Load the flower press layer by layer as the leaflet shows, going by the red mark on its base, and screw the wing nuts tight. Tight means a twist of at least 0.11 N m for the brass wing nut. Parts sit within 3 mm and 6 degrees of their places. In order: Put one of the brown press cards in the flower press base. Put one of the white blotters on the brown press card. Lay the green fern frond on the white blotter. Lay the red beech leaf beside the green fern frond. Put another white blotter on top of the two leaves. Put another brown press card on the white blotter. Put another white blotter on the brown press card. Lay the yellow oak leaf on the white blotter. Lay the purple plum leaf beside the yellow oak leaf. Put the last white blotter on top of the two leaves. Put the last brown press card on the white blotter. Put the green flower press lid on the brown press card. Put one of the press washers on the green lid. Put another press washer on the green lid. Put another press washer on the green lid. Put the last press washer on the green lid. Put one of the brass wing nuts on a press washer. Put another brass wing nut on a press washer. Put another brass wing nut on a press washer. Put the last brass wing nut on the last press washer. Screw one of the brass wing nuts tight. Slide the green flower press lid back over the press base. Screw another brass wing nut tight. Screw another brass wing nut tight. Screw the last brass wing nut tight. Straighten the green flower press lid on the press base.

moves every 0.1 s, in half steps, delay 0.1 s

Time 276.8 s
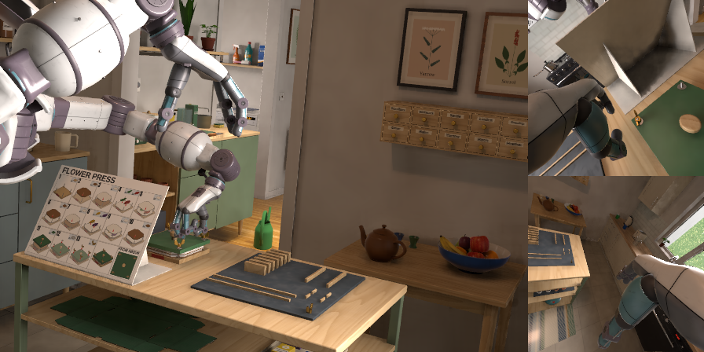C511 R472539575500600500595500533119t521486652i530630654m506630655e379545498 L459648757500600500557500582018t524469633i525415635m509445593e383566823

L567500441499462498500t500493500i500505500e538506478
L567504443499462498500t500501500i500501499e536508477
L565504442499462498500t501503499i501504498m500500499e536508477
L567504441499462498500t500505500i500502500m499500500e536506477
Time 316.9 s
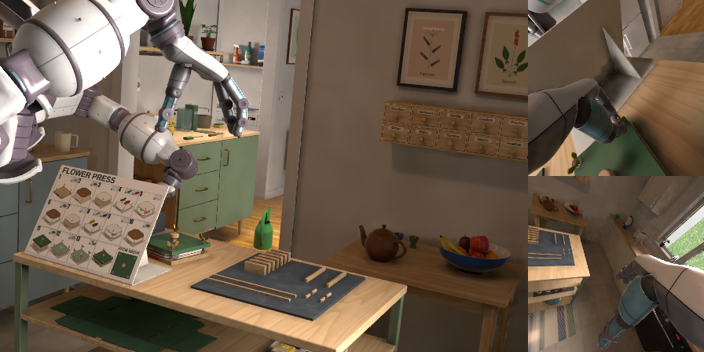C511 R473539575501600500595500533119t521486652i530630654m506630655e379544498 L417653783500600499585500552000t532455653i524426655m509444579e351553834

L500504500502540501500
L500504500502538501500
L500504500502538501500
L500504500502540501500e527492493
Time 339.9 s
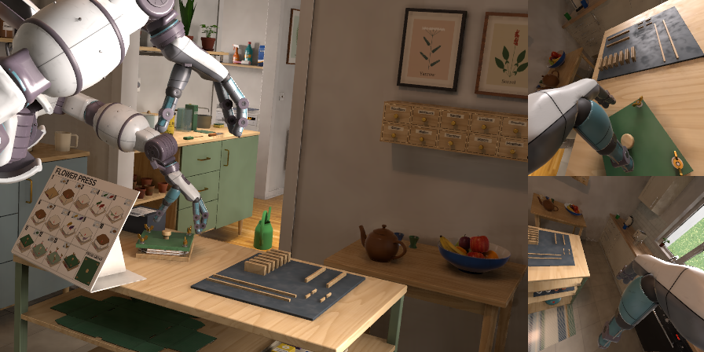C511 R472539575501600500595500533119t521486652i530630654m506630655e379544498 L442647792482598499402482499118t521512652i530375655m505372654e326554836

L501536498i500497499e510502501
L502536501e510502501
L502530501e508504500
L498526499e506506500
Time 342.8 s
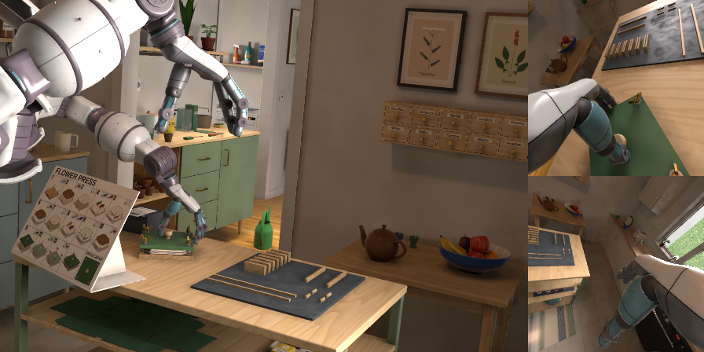C511 R472539575501600500595500533119t521486652i530630654m506630655e379545498 L444656793483598494404482477095t522501653i530387655m506384655e330556836

L505500510499474502500
L503500509502474501500t498488501i499508500m500507500
L502500509502474501500t497490499i500507499m500506499e511496499
L502500509500474500500t498492499i500507499m500506499e511494499
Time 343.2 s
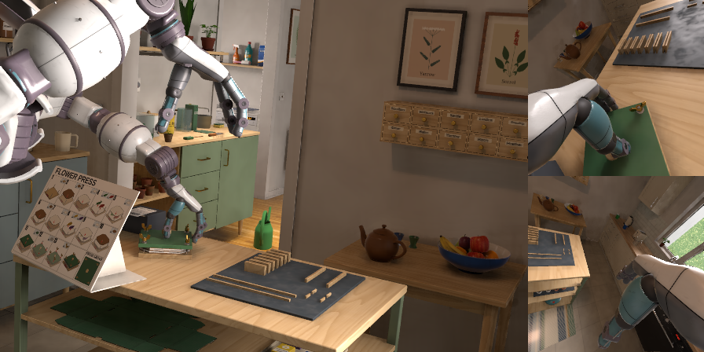C511 R473539575501600500595500533119t521486652i530630654m506630655e379544498 L445656795484598490412482456070t523486654i530398655m506391654e333556836

L502500509500474500500t499492499i500507499m500507499
L498504508499474502500t500491499i500510499m500511500
L500500506500474500500t500491499i500510499m500512500
L501500504502480501500t500491498i500509499m500512499
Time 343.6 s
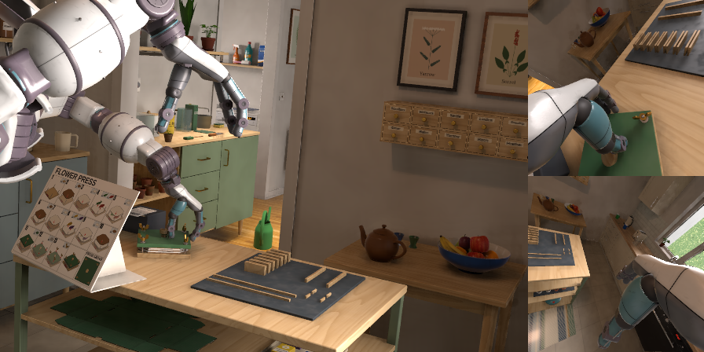C511 R473539575500600500595500533119t521486652i530630654m506630655e379544498 L445656797486598487421481442053t522477653i530408654m506398654e334556836

Lt500492498i500508499m500511499
Lt500492499i500507500m500511499
L500500500500500500500i500506499m500510499
Lt500494500i500505500m500509499
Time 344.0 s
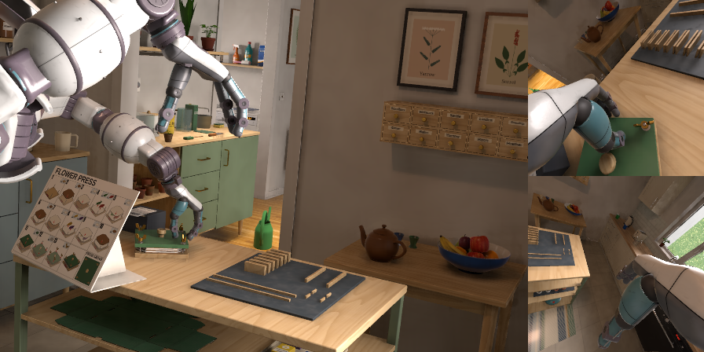C511 R473539575500600500595500533119t521486652i530630654m506630655e379544498 L446656797486598487423481438035t522468652i530418653m506407654e336557836

L498500499t500494499i500505499m500509499
Lt500494499i500505500m500509499
Lt500494499i500504500m500510499
Li500504500
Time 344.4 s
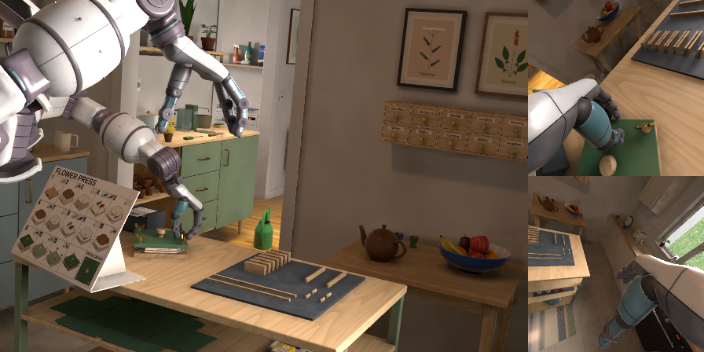C511 R473539575500600500595500533119t521486652i530630654m506630655e379544498 L446656797486598487423481439027t522463651i530422653m506410655e336557836

Lt500495499i500504499m500509498
Lt500495499i500504499m500509498
Lt500495499m500509498
Li500502500
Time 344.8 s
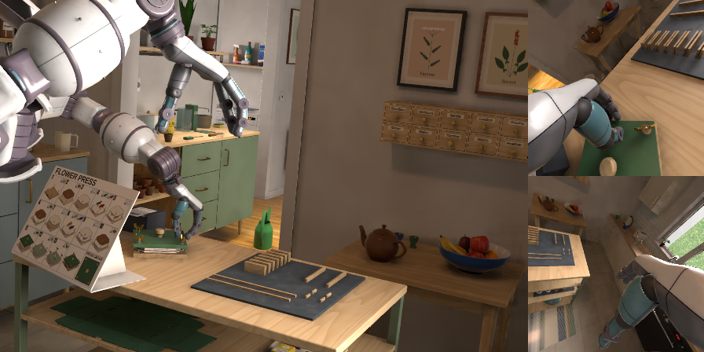C511 R473539575500600500595500533119t521486652i530630654m506630655e379544498 L446656797486598487423481439017t522459650i530428652m506415655e336557836

Li500502500m500508498
Lt500496500i500502500m500508498
L501494498t500499500i500499500m500506498
L504482499t500508502i500490502m499499500
L504468499502500499500t499519503i500479503m499490501
L496452499506500495500t499522502i500478502m500486501
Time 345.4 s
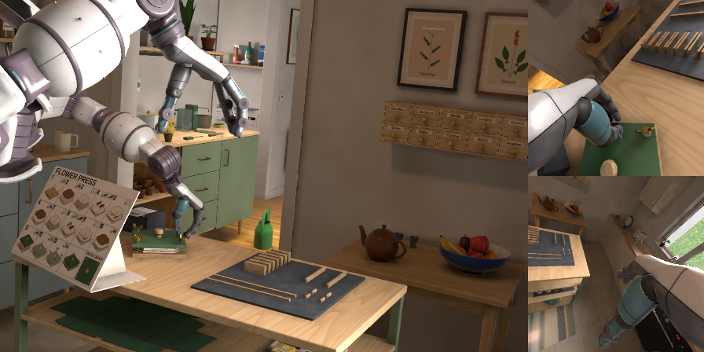C511 R473539575500600500595500533119t521486652i530630654m506630655e379544498 L447654797486598487423482438020t522461651i530423653m506417654e335556836

L483446495512500487500
L469446491519500478500
L469460491518500480500m500498500
L483480495
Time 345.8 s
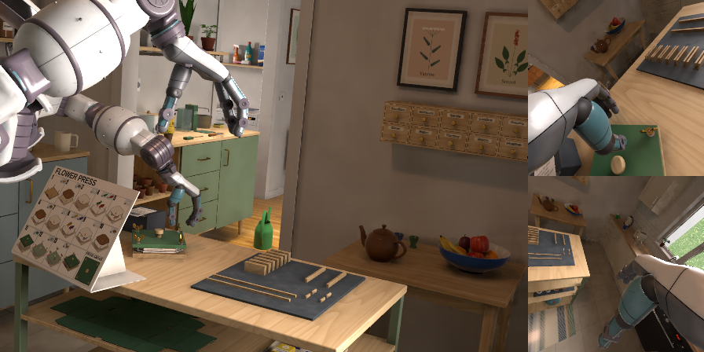C511 R472539575500600500595500533119t521486652i530630654m506630655e379544498 L442642796499600499422499437055t521480653i530404654m506405654e325556836

hold
hold
hold
hold
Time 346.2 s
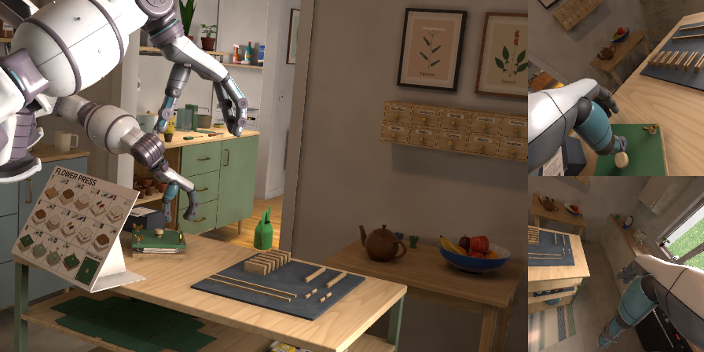C511 R473539575500600500595500533119t521486652i530630654m506630655e379544498 L442641796500600500422500437056t521480653i530404654m506404654e325556836

hold
hold
hold
L500500500
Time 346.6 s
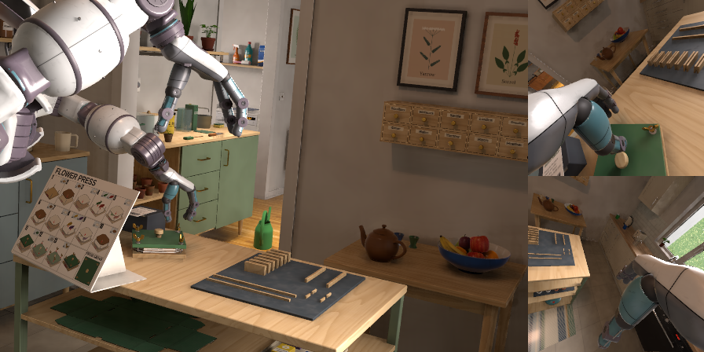C511 R472539575501600500595500533119t521486652i530630654m506630655e379544498 L442641796500600500422500437056t521480653i530404654m506404654e325556836

hold
hold
hold
Lt500503501i499495501m500505498
Lt500513502i497484502m500524485
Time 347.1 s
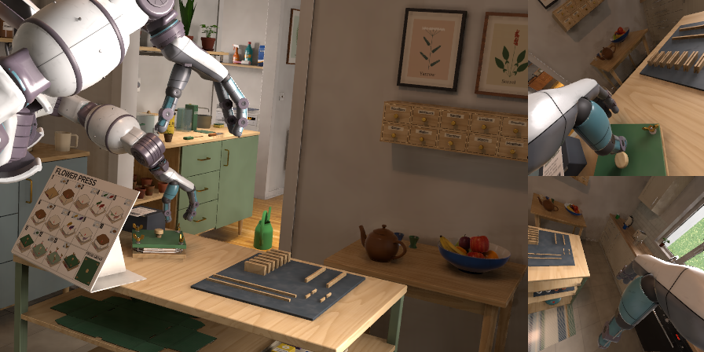C511 R472539575501600500595500533119t521486652i530630654m506630655e379544498 L441641796500600500422500437057t521482653i529402655m506407653e325556836

Lt501521502i495477501m501535465
Lt500529498i493473497m502535449
Lm502518456
Lt500513497i497490497m501506478
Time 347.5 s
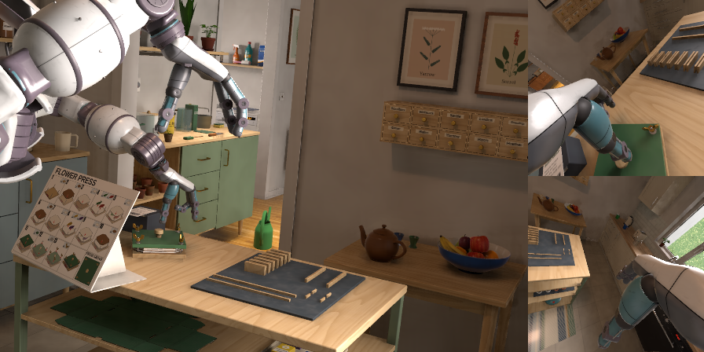C511 R473539575500600500595500533119t521486652i530630654m506630655e379544498 L442641796499600500422500437079t521509653i523374654m508445604e325556836

Lm501502492
Lm500500495
Li500499500m500500495
hold
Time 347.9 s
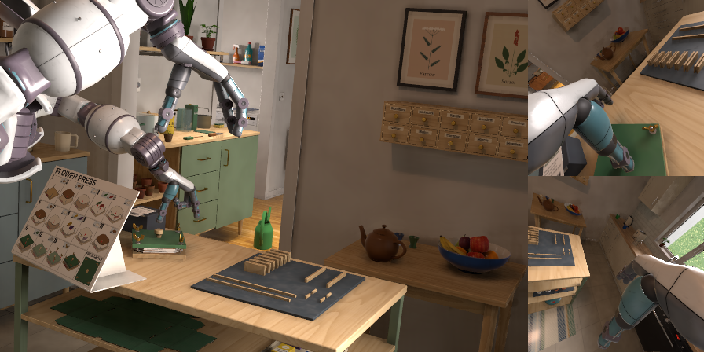C511 R473539575500600500595500533119t521486652i530630654m506630655e379544498 L442641796499600500422500437085t521513652i522371653m508445594e325556836

Lt500494502i500508502
L503498490t500490502i500512502
L504496480t500487501
L505496474t500488500i500508500e518494501
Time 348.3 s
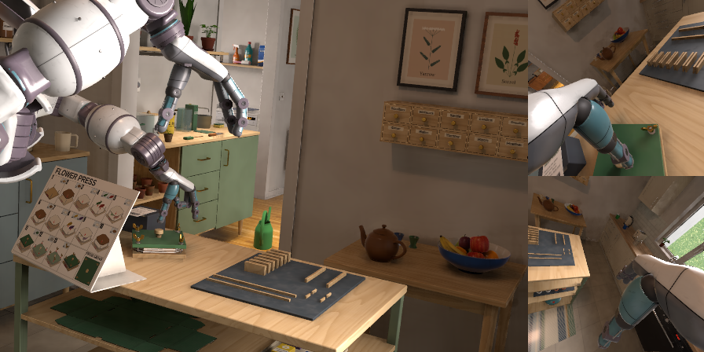C511 R472539575501600500595500533119t521486652i530630654m506630655e379544498 L442641793500600500422500437068t521502654i522382655m508445593e326556836

L506496473500502500500t500491499i500508500e521494500
L506496473t500491500i500510500e523492500
L503498474t500490500i500510500
L505496476498500499500t500489500i500511500
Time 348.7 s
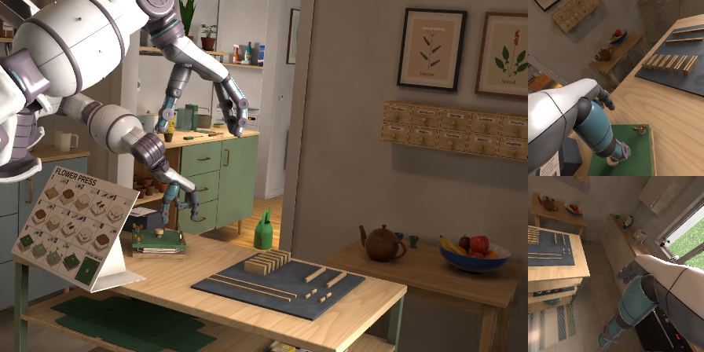C511 R473539575500600500595500533119t521486652i530630654m506630655e379544498 L443640788500600500422500438053t521492653i522392655m508445593e331554836

L507494477t500489500i500511500
L504498478500502500500t500490500i500511500
L504498478t500491500i500511500
L504498480t500491500i500511500
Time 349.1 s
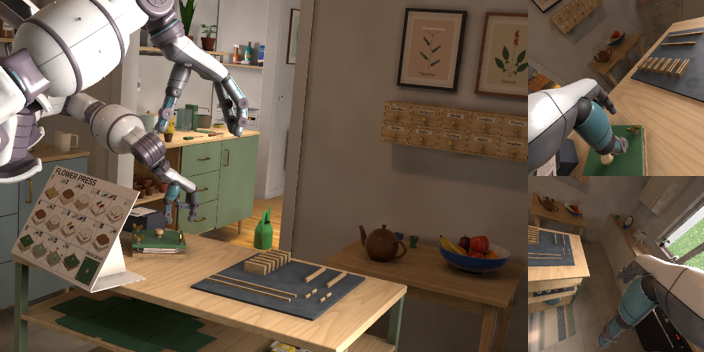C511 R473539575501600500595500533119t521486652i530630654m506630655e379544498 L444639783500600500421500439034t521480653i522405655m508446593e335554836

L504498480t500491500i500505500
L503502482t500497500i500505500
L503504482498502499500t500497500
L505508485t500501500i500502500
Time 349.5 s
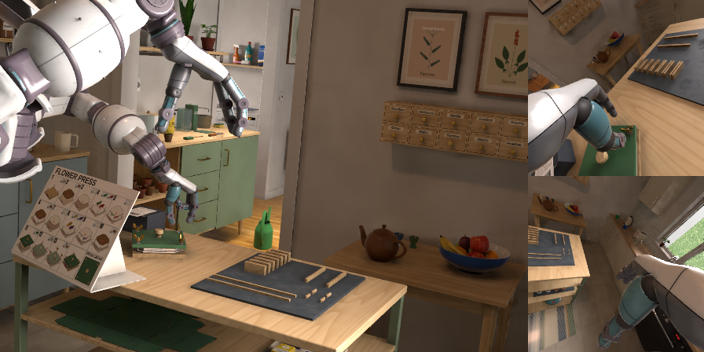C511 R473539575500600500595500533119t521486652i530630654m506630655e379544498 L445640779500600499421499439023t521473653i522413655m508446593e338555836

L503510488t500493499i501508499m500500498
L502512492t500498500i500501500m500500501
L501514496t500496499i500504499m501500500
L501520498t500501500i500497500m500500501
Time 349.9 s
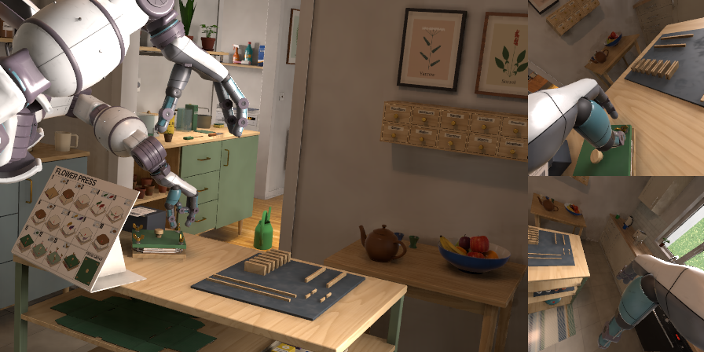C511 R473539575500600500595500533119t521486652i530630654m506630655e379544498 L446643778500600499421499439018t521469653i523416654m509446593e341556836

L498526499i500498500
L500520500
L500508500
hold
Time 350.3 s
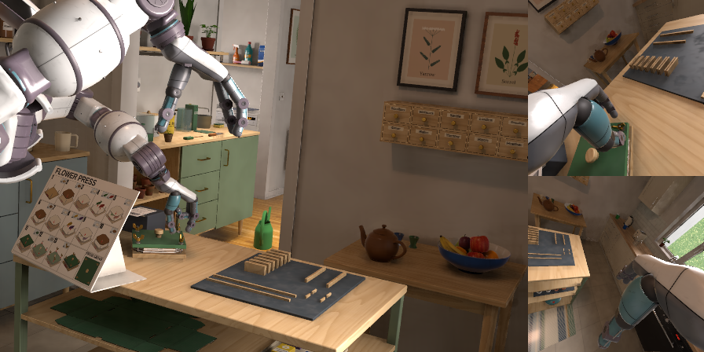C511 R473539575501600500595500533119t521486652i530630654m506630655e379544498 L446646777500600499421499439020t521470653i523414654m508446593e341557836

hold
hold
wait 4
L502500501e504492499
hold
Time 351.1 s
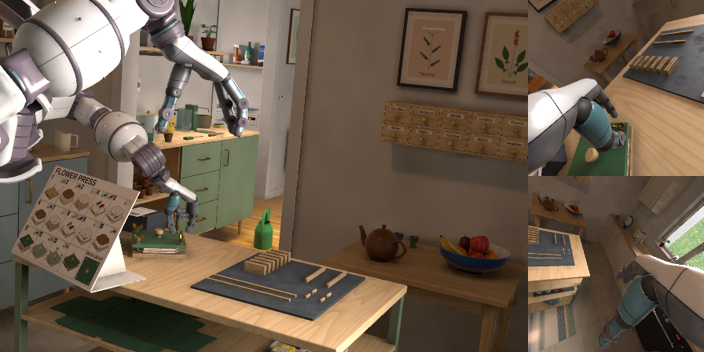C511 R473539575500600500595500533119t521486652i530630654m506630655e379544498 L445646777500600499421499439020t521470653i523414654m508446593e342557836

hold
hold
hold
L498518499
L497534497502502501500
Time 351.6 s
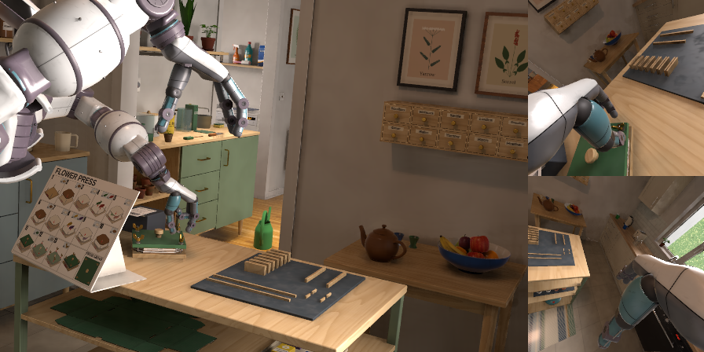C511 R473539575500600500595500533119t521486652i530630654m506630655e379544498 L446646778500600499421500439020t521470653i523414654m508446593e342557835

L497526489
L499508483500500500500
L497500482
L494500484
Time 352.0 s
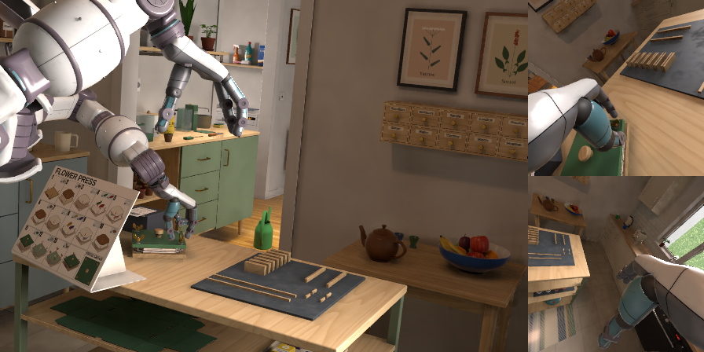C511 R473539575500600500595500533119t521486652i530630654m506630655e379544498 L445651775500600500420499440020t521470653i523414654m508446593e345558835

L495500488
L495502490
L492502491
L490500493
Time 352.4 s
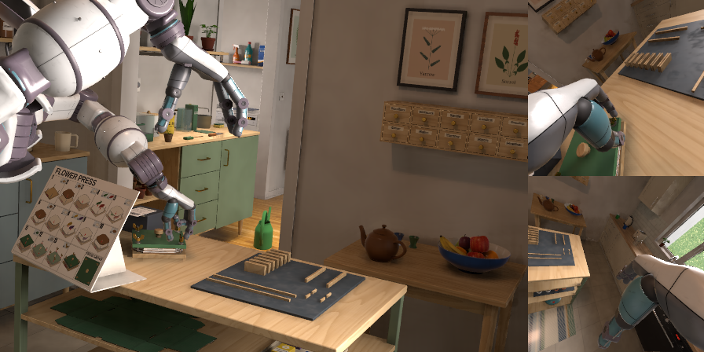C511 R473539575500600500595500533119t521486652i530630654m506630655e379544498 L444651772500600499420499440021t521470653i523412655m508446593e346559835

L489498495i500502500
L488500497
L488500499
L485500500i500503500
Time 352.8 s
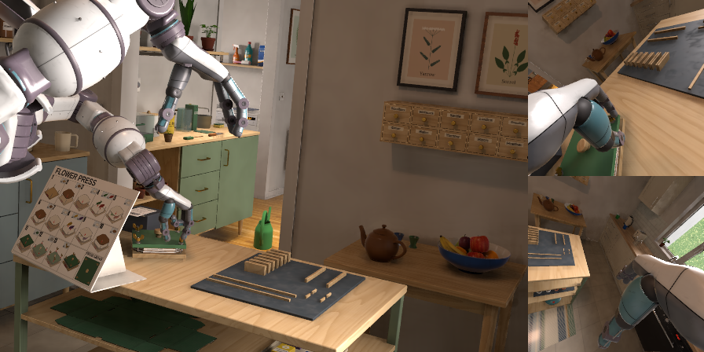C511 R473539575500600500595500533119t521486652i530630654m506630655e379544498 L442651771500600500420500440021t521470653i523412655m508446593e344559835

L482500503
L481500507i499503500e480494503
L482500511
L485500516
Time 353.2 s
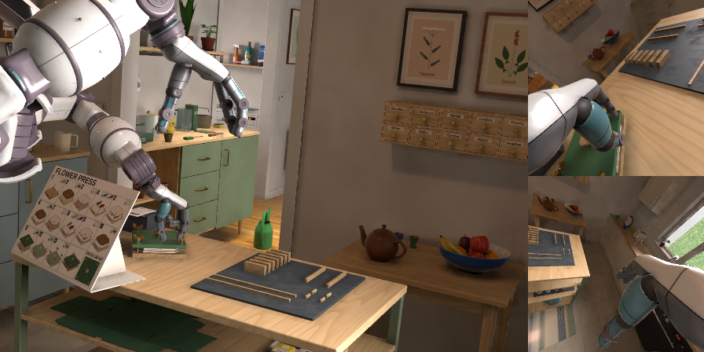C511 R473539575500600500595500533119t521486652i530630654m506630655e379544498 L438650772500600499420500440020t521470653i522414655m508446593e340559836

L487502521
L491502524i499500499
L495500524
L500500521i499498499
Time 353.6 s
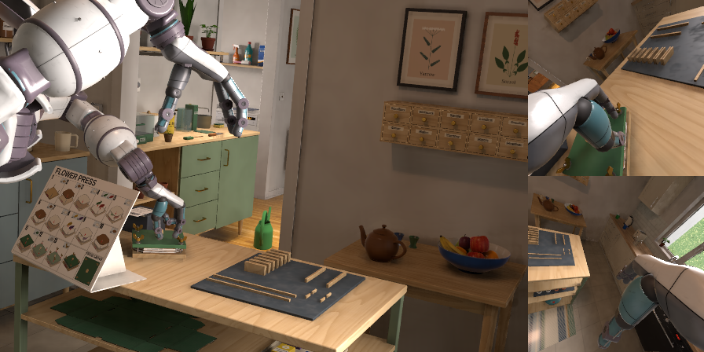C511 R473539575500600500595500533119t521486652i530630654m506630655e379544498 L436651776500600499420499440019t521470653i523417654m508446593e334559836

L506500516i499497500
L507500512i499496500
L507500510i499496501
L508500509i498495501
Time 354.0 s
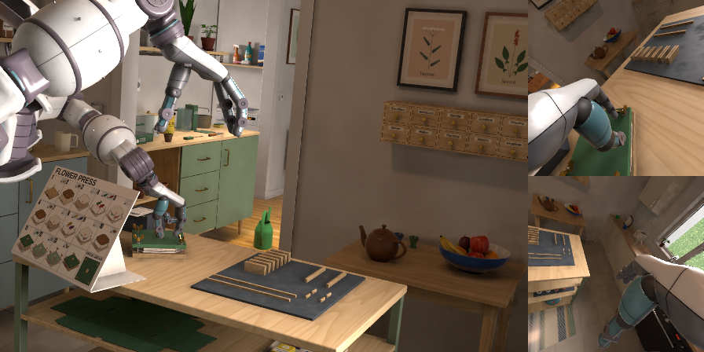C511 R473539575501600500595500533119t521486652i530630654m506630655e379544498 L436651780500600499420499440019t521470653i523416654m508446593e332559836

L508500509
L510500507
L511500505
L512502501
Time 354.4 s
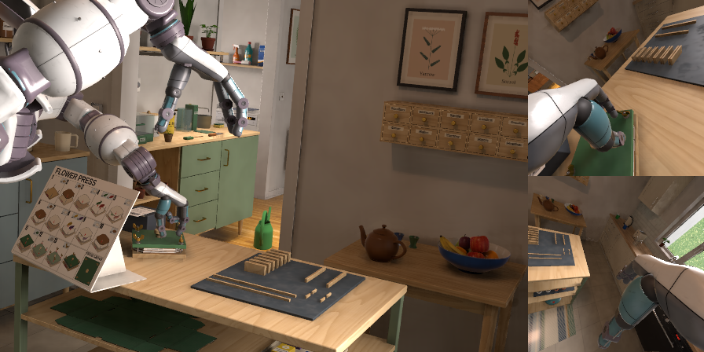C511 R472539575501600500595500533119t521486652i530630654m506630655e379544498 L438650781500600499420499440020t521470653i522414655m508446593e333558836

L515502500
L515502498
L516500494e523492499
L517500491
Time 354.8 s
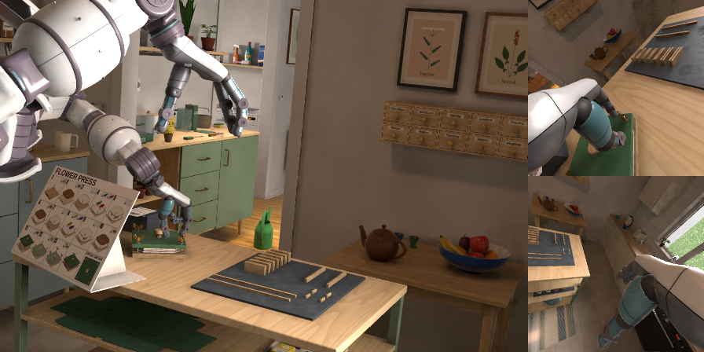C511 R472539575500600500595500533119t521486652i530630654m506630655e379544498 L442651781500600499420499440021t521470653i522413655m508446593e337558836

L519500487
L516500482
L511500478
L507500475
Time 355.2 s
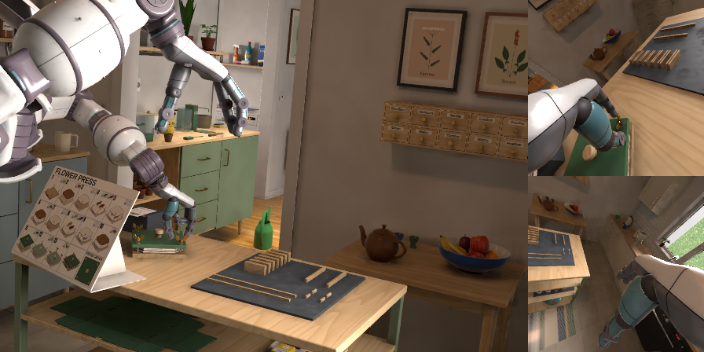C511 R473539575500600500595500533119t521486652i530630654m506630655e379544498 L445651778500600499420499439022t521470653i522411655m508446593e343558835

L502500478i499502500
L497500482
L494500486i500503500
L493500488i500504499
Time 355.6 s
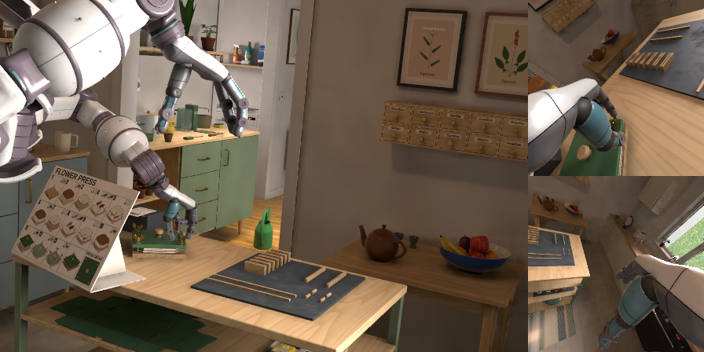C511 R473539575500600500595500533119t521486652i530630654m506630655e379544498 L445651774500600500420500440022t521470653i522411655m508446593e346558835

L493500490
L492502491i500505499
L490502493
L489500495i500504500
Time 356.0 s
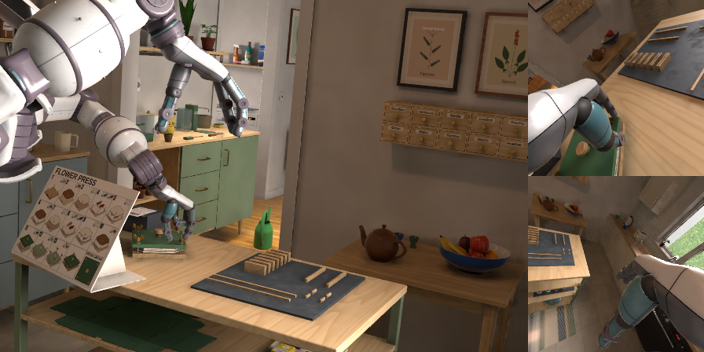C511 R473539575500600500595500533119t521486652i530630654m506630655e379544498 L443651772500600500420500440021t521470653i522413655m508446593e346559835

L488500497
L486500498
L485500502
L484500504
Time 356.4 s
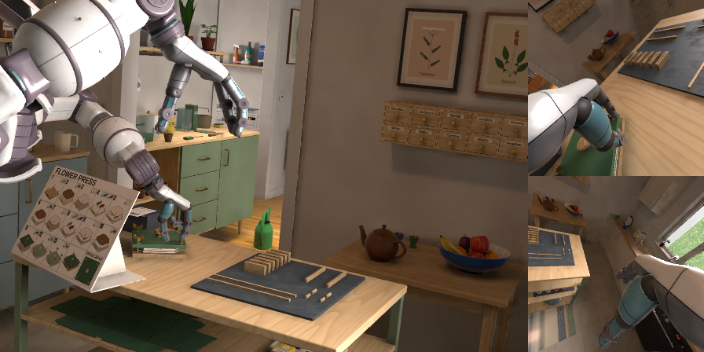C511 R473539575500600500595500533119t521486652i530630654m506630655e379544498 L441651771500600500420500440020t521471653i522415655m508446593e343559835

L483500508
L483500509
L490500507i500501499
Li499500499
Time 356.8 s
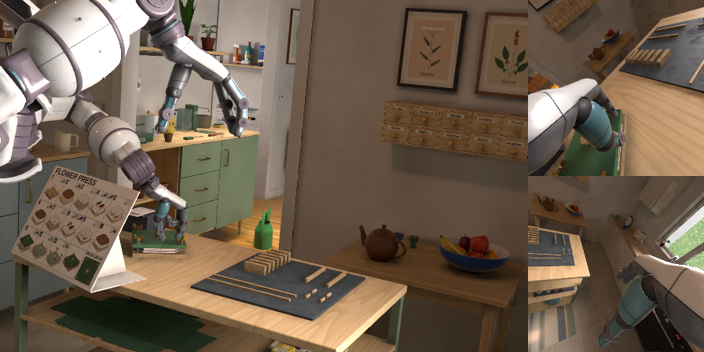C511 R472539575500600500595500533119t521486652i530630654m506630655e379544498 L437651773500600499420499440019t521471653i523416655m508446593e339559836

hold
L499500502i499498500
L499500504
L495500511i499497501e489492501
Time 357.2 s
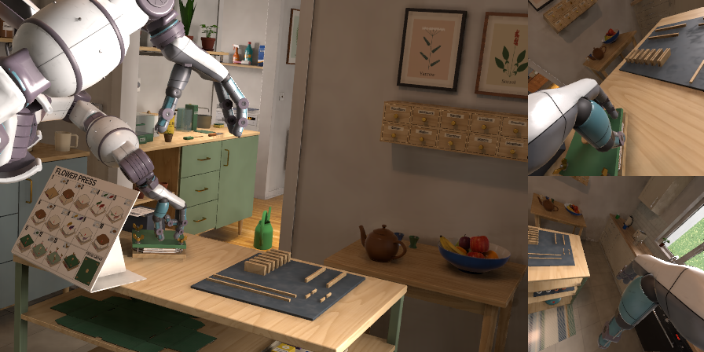C511 R473539575500600500595500533119t521486652i530630654m506630655e379544498 L437651773500600499420499440019t521470653i523416654m508446593e339559836

L491500518
L491500522i499497501
L495502524i499497500
L502502521
